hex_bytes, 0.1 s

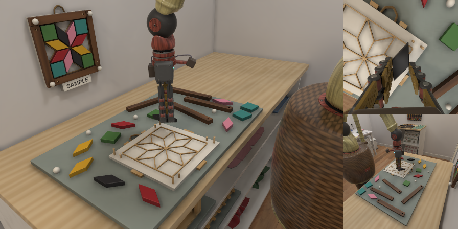R -30 379 735, 0 100 0, 2 0 100, 32. Base. Camera 477, -2 46 89, 100 4 0

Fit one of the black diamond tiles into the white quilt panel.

89371781080680F777FDA800800800
